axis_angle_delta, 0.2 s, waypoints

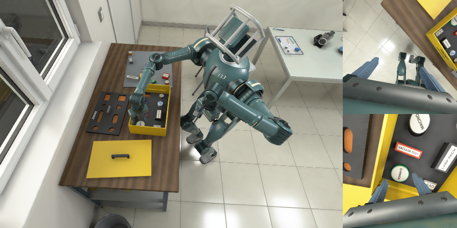R 583 -68 82, 1 0 -100, -100 3 -1, 65. L 348 231 323, 0 0 -100, 0 -100 0, 110. Base. Camera 772 586 1107, -31 -48 -82, -87 49 4

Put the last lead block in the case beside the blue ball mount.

right position: -0.3 -0.8 3.1; rotation: -0.03 0.37 0.93 0.8
left position: 0.0 0.0 0.0
base: 0.0 0.0 0.0
